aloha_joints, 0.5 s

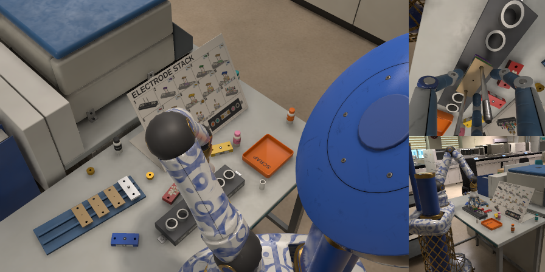R joints 30 27 -54 135 38 35 -64, 126 -306 925, -1 2 -100, 66 -75 -2, 57, tips 0 -37 147, 32 18 146, -32 18 147. Torso joints 575. Base. Camera 173 466 2111, -5 -64 -77, -100 8 0
[0.522, 0.468, -0.937, 2.358, 0.665, 0.619, -1.124, 0.40, 0.000, -0.037, 0.147, 0.032, 0.018, 0.146, -0.032, 0.018, 0.147, 0.575, 0.000, 0.000, 0.000]

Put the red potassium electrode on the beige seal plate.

[0.183, 0.282, -1.289, 2.288, 0.367, 0.822, -0.865, 0.45, 0.000, -0.040, 0.146, 0.035, 0.020, 0.146, -0.035, 0.020, 0.147, 0.574, 0.000, 0.000, 0.000]
